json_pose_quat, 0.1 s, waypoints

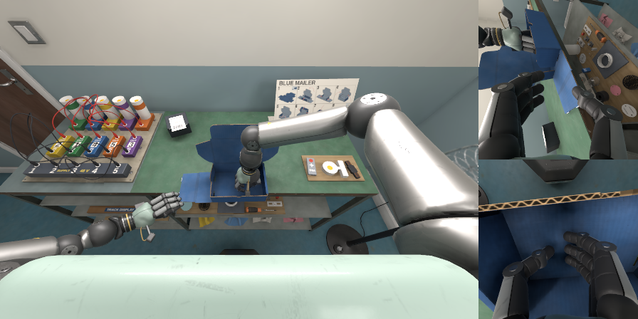R 452 -34 19, 3 2 -100, 0 100 2, 15, tips 0 -15 142, 23 17 144, 0 17 145, -23 18 146. L 349 252 61, 53 -77 -36, -15 34 -93, 45, tips 0 32 145, 23 -30 146, 0 -31 146, -23 -31 146. Base. Head 0 54. Camera 124 3 682, 58 0 -81, 0 -100 0
{"right": {"position": [0.452, -0.034, 0.019], "rotation": [0.016, -0.002, 1.000, 0.008], "gripper": 0.015, "thumb": [0.000, -0.015, 0.142], "index": [0.023, 0.017, 0.144], "middle": [0.000, 0.017, 0.145], "ring": [-0.023, 0.018, 0.146]}, "left": {"position": [0.349, 0.252, 0.061], "rotation": [0.187, -0.216, 0.797, -0.532], "gripper": 0.045, "thumb": [0.000, 0.032, 0.145], "index": [0.023, -0.030, 0.146], "middle": [0.000, -0.031, 0.146], "ring": [-0.023, -0.031, 0.146]}, "base": [0.000, 0.000, 0.000], "head": [-0.001, 0.949]}

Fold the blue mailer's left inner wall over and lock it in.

{"right": {"position": [0.452, -0.038, 0.011], "rotation": [0.019, -0.003, 1.000, -0.002], "gripper": 0.032, "thumb": [0.000, -0.026, 0.145], "index": [0.023, 0.024, 0.148], "middle": [0.000, 0.024, 0.148], "ring": [-0.023, 0.025, 0.147]}, "left": {"position": [0.351, 0.251, 0.061], "rotation": [0.185, -0.213, 0.799, -0.531], "gripper": 0.046, "thumb": [0.000, 0.033, 0.145], "index": [0.023, -0.031, 0.146], "ring": [-0.023, -0.032, 0.147]}, "base": [0.000, -0.001, 0.000], "head": [-0.005, 0.945]}
